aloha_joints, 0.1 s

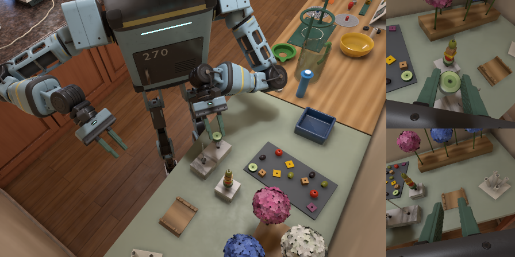R joints 52 77 -36 138 -120 47 28, 449 -242 291, 67 46 -58, 57 -82 0, 24. L joints 57 23 -69 134 -6 -106 -113, 428 71 198, 81 -2 -58, -4 -100 -2, 32. Torso joints 476. Base. Camera 941 -107 972, -59 11 -80, 28 96 -7
[0.990, 0.409, -1.208, 2.335, -0.099, -1.848, -1.972, 0.29, 0.903, 1.336, -0.621, 2.405, -2.100, 0.827, 0.491, 0.22, 0.476, 0.000, 0.000, 0.000]

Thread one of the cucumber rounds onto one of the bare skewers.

[0.983, 0.332, -1.286, 2.363, -0.158, -1.906, -1.970, 0.28, 0.903, 1.335, -0.621, 2.405, -2.100, 0.827, 0.491, 0.22, 0.476, 0.000, 0.000, 0.000]
